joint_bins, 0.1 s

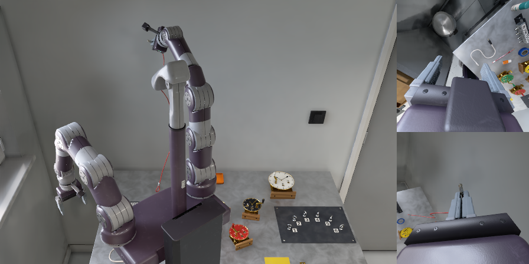R joints 13 1 -8 74 1 52 119, 501 -286 948, 86 -18 -48, 31 -58 76, 7. L joints 5 33 22 101 0 24 -5, 438 222 336, 0 0 -100, 0 -100 0, 94. Torso joints 975. Base. Camera -868 562 1645, 63 -50 -59, -62 -79 1

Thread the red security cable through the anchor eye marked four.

129 122 126 129 129 126 127 1 128 128 128 128 128 128 128 255 128 128 128 128
